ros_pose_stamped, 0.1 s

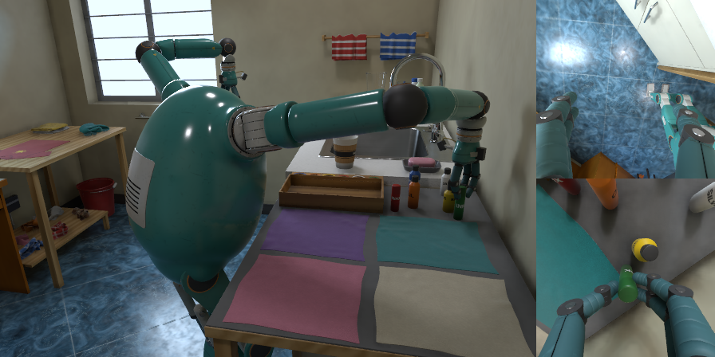R 514 -473 79, 0 0 -100, 100 10 0, 16, tips 0 -16 145, 12 17 146, -12 16 146. L 319 454 206, 0 0 -100, 0 -100 0, 126, tips 0 75 145, 12 -74 147, -12 -74 147. Base. Camera -469 -1082 524, 49 80 -35, 84 -54 -4
right_pose: {position: {x: 0.5136, y: -0.4727, z: 0.0793}, orientation: {x: -0.672, y: -0.740, z: -0.001, w: 0.001}}
right_gripper: {position: 0.0156}
right_thumb: {thumb_x: 0.0000, thumb_y: -0.0162, thumb_z: 0.1449}
right_index: {index_x: 0.0115, index_y: 0.0172, index_z: 0.1463}
right_middle: {middle_x: -0.0115, middle_y: 0.0159, middle_z: 0.1459}
left_pose: {position: {x: 0.3188, y: 0.4544, z: 0.2059}, orientation: {x: 1.000, y: 0.000, z: 0.000, w: 0.000}}
left_gripper: {position: 0.1261}
left_thumb: {thumb_x: 0.0000, thumb_y: 0.0751, thumb_z: 0.1454}
left_index: {index_x: 0.0115, index_y: -0.0741, index_z: 0.1465}
left_middle: {middle_x: -0.0115, middle_y: -0.0741, middle_z: 0.1465}
base: {forward: 0.0000, left: 0.0000, turn_left: 0.000}

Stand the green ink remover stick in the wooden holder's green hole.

right_pose: {position: {x: 0.5136, y: -0.4727, z: 0.0863}, orientation: {x: -0.672, y: -0.740, z: -0.001, w: 0.001}}
right_gripper: {position: 0.0008}
right_thumb: {thumb_x: 0.0000, thumb_y: -0.0095, thumb_z: 0.1425}
right_index: {index_x: 0.0115, index_y: 0.0118, index_z: 0.1445}
right_middle: {middle_x: -0.0115, middle_y: 0.0117, middle_z: 0.1445}
left_pose: {position: {x: 0.3187, y: 0.4544, z: 0.2056}, orientation: {x: 1.000, y: 0.000, z: 0.000, w: 0.000}}
